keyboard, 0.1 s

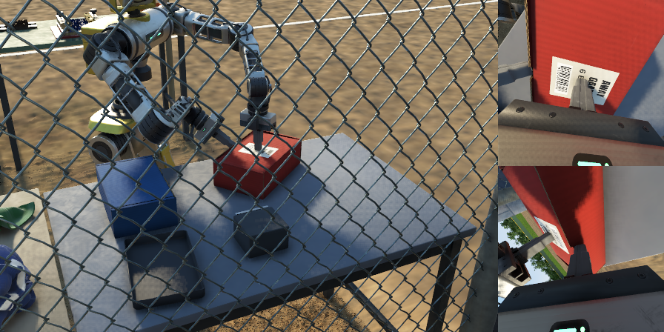R -56 839 1713, 79 60 -13, -54 78 30, 0. L 35 821 1662, 2 100 -1, 88 -2 -48, 0. Base. Camera 926, 0 47 88, 100 0 0

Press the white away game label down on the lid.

L> a8 w4
